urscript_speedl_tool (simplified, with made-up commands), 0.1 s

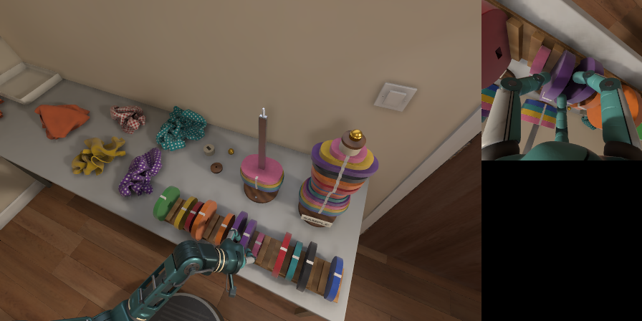R -52 800 207, 20 87 45, -90 -1 43, 43, tips 0 -30 152, 26 15 152, -25 15 153. Base. Camera 1692, -5 82 57, 100 6 0

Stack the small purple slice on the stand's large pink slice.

speedl(in_tool([0.000, 0.000, 0.000, 0.00, 0.00, 0.00]), a=5)
rq_move(183)
set_thumb([0.000, 0.016, -0.006])
set_index([-0.013, -0.004, -0.001])
set_middle([0.016, -0.012, -0.001])
set_base([0.000, 0.000, 0.00])
